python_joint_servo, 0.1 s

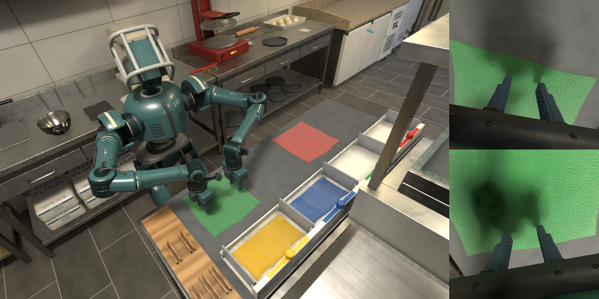R joints 95 27 -103 98 -87 79 160, 456 -87 34, 0 -1 -100, 100 0 0, 40. L joints 89 28 -96 96 -91 84 157, 463 86 33, 0 0 -100, 100 -1 0, 40. Torso joints 354. Base. Camera 1037 -361 876, -62 44 -65, 64 76 -9
right.servo_j([1.660, 0.476, -1.799, 1.704, -1.522, 1.385, 2.789])
right.gripper.move(0.040)
left.servo_j([1.561, 0.485, -1.675, 1.671, -1.588, 1.463, 2.748])
left.gripper.move(0.040)
torso.move(0.354)
base.move(0.000, 0.000, 0.000)

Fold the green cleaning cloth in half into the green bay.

right.servo_j([1.632, 0.472, -1.814, 1.698, -1.550, 1.358, 2.792])
left.servo_j([1.534, 0.483, -1.689, 1.662, -1.609, 1.436, 2.743])
torso.move(0.356)
